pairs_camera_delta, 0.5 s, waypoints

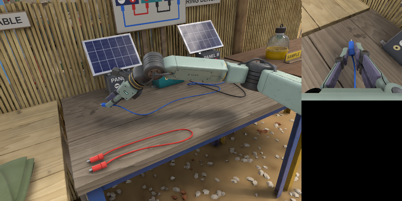R -156 6 761, -68 48 56, 24 -58 78, 16. Base. Camera 412, -10 -89 -45

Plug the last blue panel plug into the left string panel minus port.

position x=+32 y=-34 z=+50 rotation rx=-2.0 ry=+30.0 rz=+18.0 grip=-16
